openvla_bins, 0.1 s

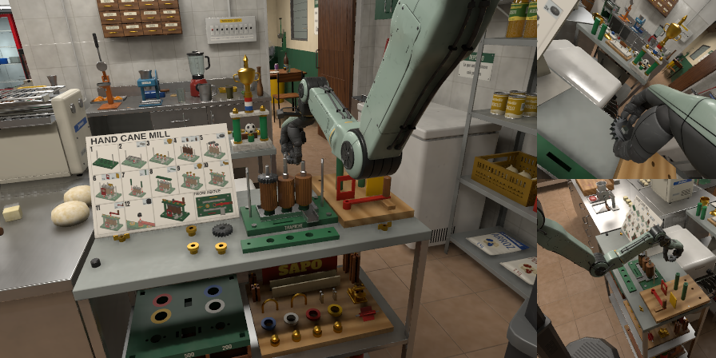R 81 -75 1184, 5 92 39, -30 -36 88, 48, tips 19 22 149, 32 90 150, 8 90 150, -13 50 68. Camera 515, -5 -92 -39

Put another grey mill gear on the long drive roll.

125 118 113 128 128 128 74 128 128 128 128 128 128 128 128 128 128 128 128
